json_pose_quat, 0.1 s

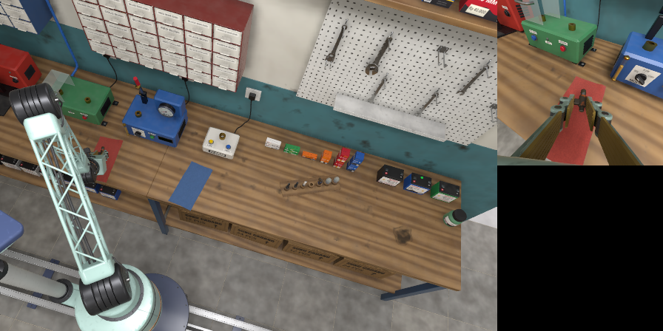R 649 428 79, 62 28 -74, 38 -92 -3, 30. Camera -24 -378 1818, 44 3 -90, 27 -96 11
{"arm": {"position": [0.649, 0.428, 0.079], "rotation": [0.082, -0.915, -0.178, -0.352], "gripper": 0.030}}

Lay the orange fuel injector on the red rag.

{"arm": {"position": [0.643, 0.430, 0.048], "rotation": [0.079, -0.911, -0.207, -0.349], "gripper": 0.000}}
